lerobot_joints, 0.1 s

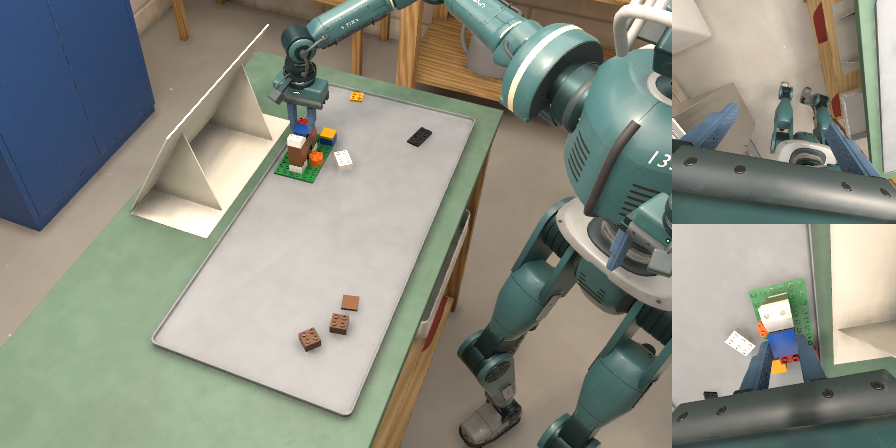R joints 29 101 -54 83 -77 68 -53, 303 -634 110, 1 1 -100, 58 -81 0, 31. L joints -19 133 56 121 -41 90 -120, 296 192 404, 0 0 -100, 0 -100 0, 110. Torso joints 451. Base. Camera 908 391 1089, -38 -56 -74, -83 56 0
{"right_j1.pos": 29.4, "right_j2.pos": 100.6, "right_j3.pos": -53.9, "right_j4.pos": 83.0, "right_j5.pos": -76.5, "right_j6.pos": 67.6, "right_j7.pos": -52.6, "right_grip.pos": 28, "left_j1.pos": -19.0, "left_j2.pos": 132.9, "left_j3.pos": 56.4, "left_j4.pos": 121.0, "left_j5.pos": -40.8, "left_j6.pos": 90.5, "left_j7.pos": -120.2, "left_grip.pos": 100, "t1.pos": 451.5, "forward.pos": 0.0, "left.pos": 0.0, "turn_left.pos": 0.0}

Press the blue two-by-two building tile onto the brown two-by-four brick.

{"right_j1.pos": 29.3, "right_j2.pos": 100.3, "right_j3.pos": -54.1, "right_j4.pos": 82.9, "right_j5.pos": -76.6, "right_j6.pos": 67.1, "right_j7.pos": -52.6, "right_grip.pos": 0, "left_j1.pos": -19.0, "left_j2.pos": 132.9, "left_j3.pos": 56.4, "left_j4.pos": 121.0, "left_j5.pos": -40.9, "left_j6.pos": 90.5, "left_j7.pos": -120.2, "left_grip.pos": 100, "t1.pos": 451.4, "forward.pos": 0.1, "left.pos": -0.1, "turn_left.pos": 0.0}
